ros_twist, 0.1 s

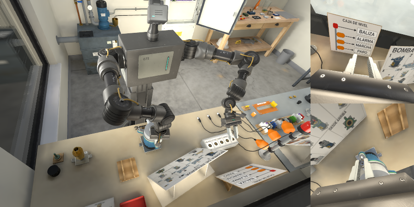R 467 -81 185, 1 0 -100, -31 -95 0, 13. L 616 353 258, 78 -7 -62, -9 -100 0, 32. Base. Camera 849 -350 1082, -57 31 -76, 36 93 11

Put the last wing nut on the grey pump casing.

right_twist: {linear: {x: 0.012, y: -0.002, z: -0.009}, angular: {x: -0.01, y: 0.04, z: 0.00}}
right_gripper: {position: 0.000}
left_twist: {linear: {x: 0.000, y: 0.000, z: 0.000}, angular: {x: 0.00, y: 0.00, z: 0.00}}
left_gripper: {position: 0.032}
cmd_vel: {linear: {x: 0.000, y: 0.000}, angular: {z: 0.00}}
